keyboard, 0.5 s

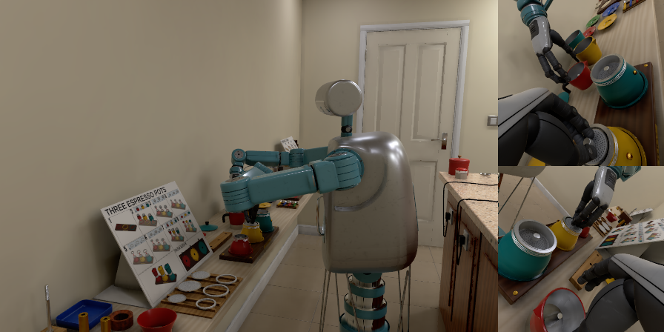R -52 448 1736, 0 100 0, -18 0 -98, 87, tips 15 -5 125, 24 98 126, 6 97 126. L 9 449 1520, 0 100 -1, 46 0 -89, 6, tips 15 -35 124, 24 -56 126, 7 -54 126. Base. Camera 551, 0 16 99, 100 0 0

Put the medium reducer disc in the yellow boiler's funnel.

L> a1 f7 z3 thumb 0 2 0 index 0 -3 0 middle 0 -2 1
